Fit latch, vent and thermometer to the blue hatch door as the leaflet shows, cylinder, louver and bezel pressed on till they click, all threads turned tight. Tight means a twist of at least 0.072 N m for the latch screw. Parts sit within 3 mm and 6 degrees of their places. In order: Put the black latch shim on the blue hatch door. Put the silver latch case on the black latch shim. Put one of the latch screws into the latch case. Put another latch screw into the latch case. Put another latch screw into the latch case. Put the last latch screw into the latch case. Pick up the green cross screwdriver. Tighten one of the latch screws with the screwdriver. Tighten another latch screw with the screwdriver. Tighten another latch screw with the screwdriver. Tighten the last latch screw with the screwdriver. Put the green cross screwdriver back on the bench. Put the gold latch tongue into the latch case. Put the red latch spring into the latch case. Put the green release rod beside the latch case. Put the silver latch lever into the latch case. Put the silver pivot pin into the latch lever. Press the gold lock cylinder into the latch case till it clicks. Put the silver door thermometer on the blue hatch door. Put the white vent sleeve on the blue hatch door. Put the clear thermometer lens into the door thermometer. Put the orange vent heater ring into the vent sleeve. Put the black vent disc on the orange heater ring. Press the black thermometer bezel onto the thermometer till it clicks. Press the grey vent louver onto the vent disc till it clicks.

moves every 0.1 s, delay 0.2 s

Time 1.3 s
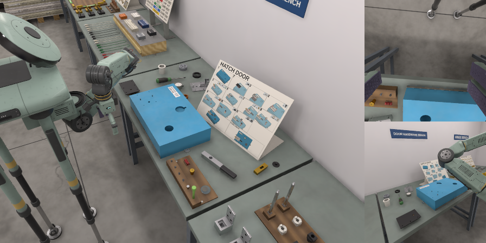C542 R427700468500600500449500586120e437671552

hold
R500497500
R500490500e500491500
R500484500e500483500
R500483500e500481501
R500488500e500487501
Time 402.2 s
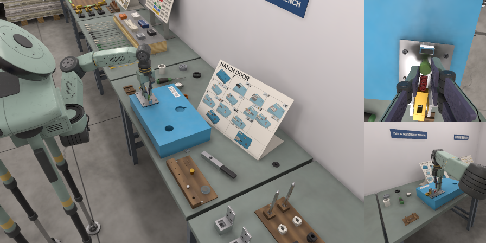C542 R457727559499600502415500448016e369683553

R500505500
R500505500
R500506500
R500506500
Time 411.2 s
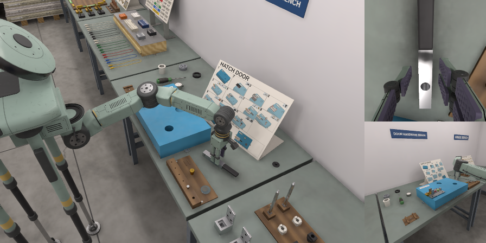C542 R545751465500600500428500430042e466692508

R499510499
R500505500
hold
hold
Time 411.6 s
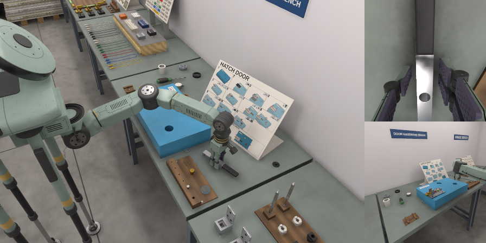C542 R545756465500600500428500430042e466694509

R500500500501500500473
hold
hold
hold
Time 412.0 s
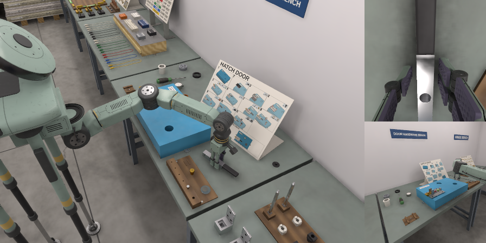C542 R545756465500600501428500430034e466694508

hold
hold
hold
hold
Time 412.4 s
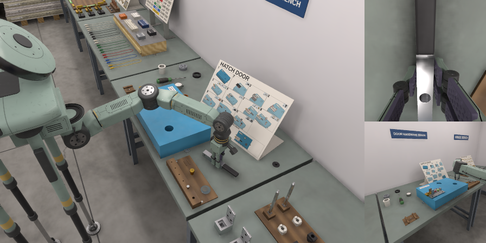C542 R545756465500600501428501430023e466694508

R500498500
R500494500
R500488500
R500482499
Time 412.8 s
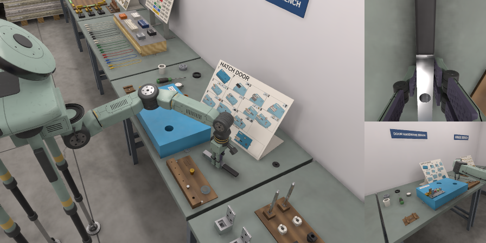C542 R545755465500600501428500430023e466694508

R500480499
R499484500
R500489500
R500494501
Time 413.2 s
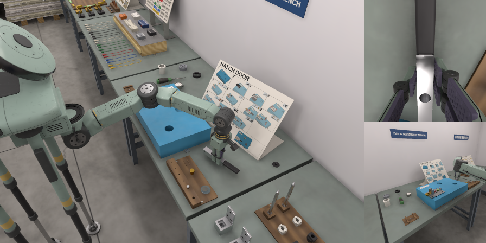C542 R545748465500600501428500430023e466690507

R500497500
hold
hold
R499489501
R499478503
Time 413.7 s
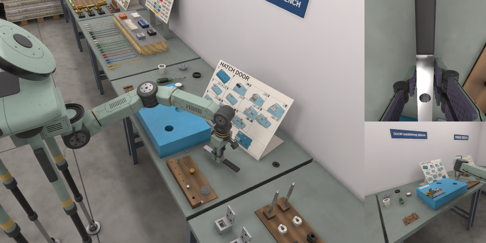C542 R546747465500600501428500430023e466690507

R495466512500502500500
R490460524500504500500
R484467538500506500500
R480478548500509500500
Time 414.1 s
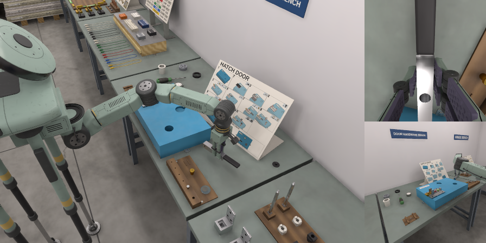C542 R544736468500600501427501432023e463684510

R479486553500510501500
R478489553500510501500
R478489553500510501500
R479489552500509500500
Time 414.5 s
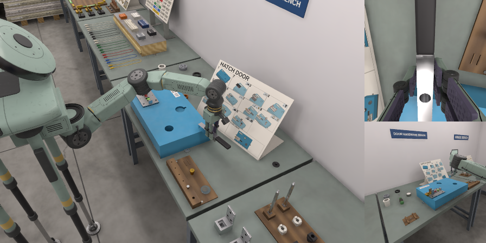C542 R536727489500600500419501442023e451680525

R482491544500507500500
R485493535500506501500
R490494524500505501500
R494496515
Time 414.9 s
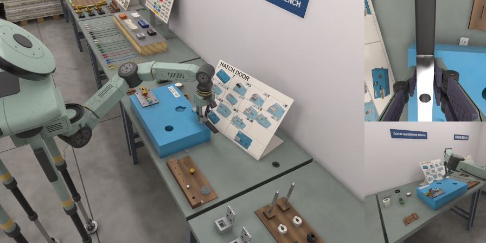C542 R528724509501600500412501452023e442680533

R497498507501501500500
hold
hold
hold
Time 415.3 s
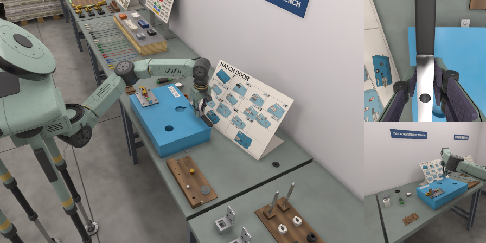C542 R525723516500600500410500456023e438679536

B497501500
B486503500
B472505500
B459508501
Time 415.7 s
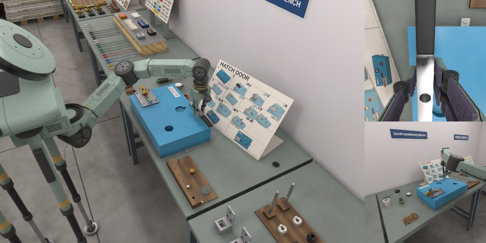C542 R523723516500600500410500456023e436679535

B450510501
B444511500
B442512500
B445511501
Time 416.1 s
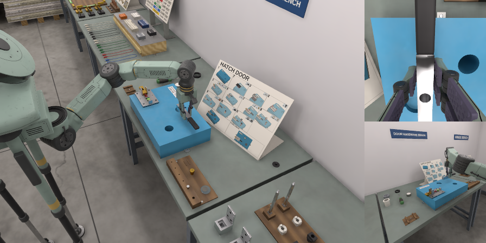C542 R502723511500600500410500456023e416679530

B453509501
B464507500
B477505500
B491502500
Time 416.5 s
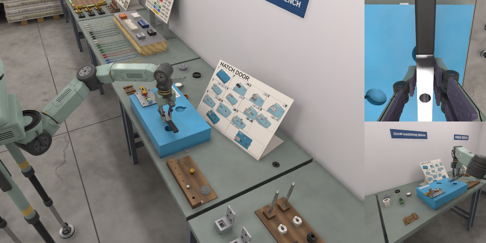C542 R483722506501600501410501456023e398679526

hold
hold
hold
hold
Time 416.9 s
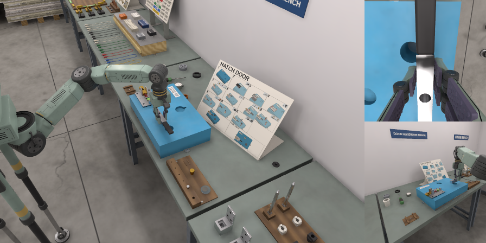C542 R479723505500600500410500456023e392679524

hold
hold
R497497507
R493495516
R487493529
